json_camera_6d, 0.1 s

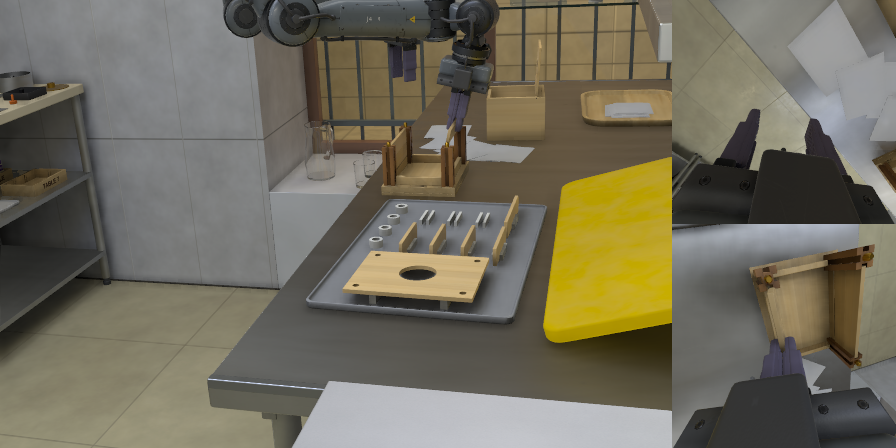R 230 -194 1669, -15 91 40, -95 -24 21, 5. L 161 -358 2068, 7 94 35, 40 29 -87, 56. Base. Camera 523, -7 -94 -34
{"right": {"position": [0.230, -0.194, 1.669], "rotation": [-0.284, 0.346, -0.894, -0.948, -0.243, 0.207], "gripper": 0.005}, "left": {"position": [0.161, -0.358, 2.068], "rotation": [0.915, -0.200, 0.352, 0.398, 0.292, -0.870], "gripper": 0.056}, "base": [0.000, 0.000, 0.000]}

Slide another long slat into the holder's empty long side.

{"right": {"position": [0.231, -0.190, 1.670], "rotation": [-0.284, 0.346, -0.894, -0.948, -0.241, 0.208], "gripper": 0.000}, "left": {"position": [0.161, -0.358, 2.068], "rotation": [0.915, -0.200, 0.351, 0.398, 0.291, -0.870], "gripper": 0.056}, "base": [0.000, 0.000, 0.000]}
